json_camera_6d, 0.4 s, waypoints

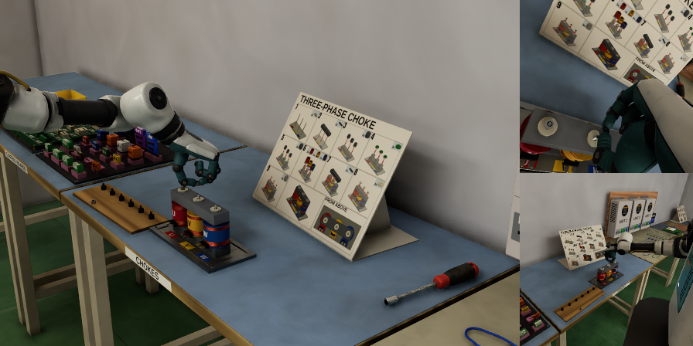R -126 30 1433, 1 94 35, 93 -13 34, 0, tips 18 34 106, 19 54 108, 7 44 64, -10 42 58, -22 41 52. Base. Camera 663, -1 -94 -35
{"arm": {"position": [-0.126, 0.030, 1.433], "rotation": [-0.365, -0.327, 0.872, 0.931, -0.135, 0.339], "gripper": 0.000, "thumb": [0.018, 0.034, 0.106], "index": [0.019, 0.054, 0.108], "middle": [0.007, 0.044, 0.064], "ring": [-0.010, 0.042, 0.058], "little": [-0.022, 0.041, 0.052]}, "base": [0.000, 0.000, 0.000]}

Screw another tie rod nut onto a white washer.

{"arm": {"position": [-0.118, 0.039, 1.428], "rotation": [-0.371, -0.321, 0.871, 0.928, -0.143, 0.343], "gripper": 0.000, "thumb": [0.018, 0.036, 0.105], "index": [0.019, 0.050, 0.106], "middle": [0.007, 0.044, 0.064], "ring": [-0.010, 0.042, 0.058], "little": [-0.021, 0.040, 0.053]}, "base": [0.000, 0.000, 0.000]}
